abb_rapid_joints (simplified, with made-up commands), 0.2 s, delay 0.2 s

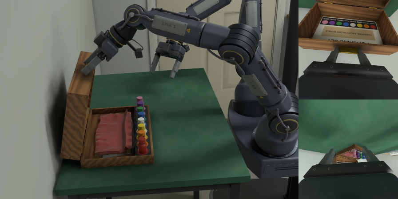R joints 22 0 22 117 18 38 -64, 432 -158 102, 42 48 -77, -75 66 0, 90. L joints -5 32 28 60 -58 57 34, 684 142 272, 76 0 -65, -1 100 0, 60. Torso joints 317. Base. Camera 508 1302 734, -1 -89 -46, -100 4 -6
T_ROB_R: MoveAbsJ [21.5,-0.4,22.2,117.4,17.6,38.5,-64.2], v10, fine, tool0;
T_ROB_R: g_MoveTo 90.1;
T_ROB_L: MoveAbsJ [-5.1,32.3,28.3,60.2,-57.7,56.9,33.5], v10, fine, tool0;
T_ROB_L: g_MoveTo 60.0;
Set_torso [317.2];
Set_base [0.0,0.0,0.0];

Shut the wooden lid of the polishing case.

T_ROB_L: MoveAbsJ [-4.6,27.3,27.9,68.2,-56.9,56.3,37.2], v200, fine, tool0;
T_ROB_L: g_MoveTo 54.8;
Set_base [-0.1,0.0,0.0];
